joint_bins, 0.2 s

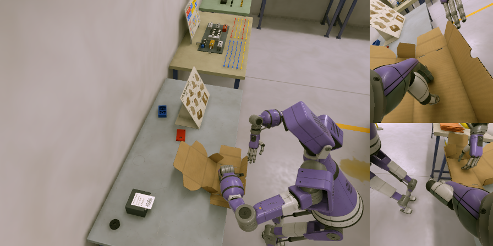R joints 66 60 -46 113 94 -89 -32, 343 -215 831, -40 -20 -89, 10 96 -26, 42, tips 55 91 68, 26 143 97, 4 153 103, -18 145 97. L joints 96 46 -84 105 76 -58 -2, 466 98 803, -15 15 -98, -47 86 20, 43, tips 15 -18 125, 21 -77 125, 4 -76 125, -12 -77 121. Torso joints 386. Base. Camera 327 1020 2202, 30 -64 -71, -90 -44 2

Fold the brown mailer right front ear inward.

130 126 128 126 128 126 128 112 128 128 128 128 128 128 128 128 128 128 128 128 128 128 128 128 128 128 128 140 128 128 128 128 128 128 128 128 128 128 128 128 128 128 128 128
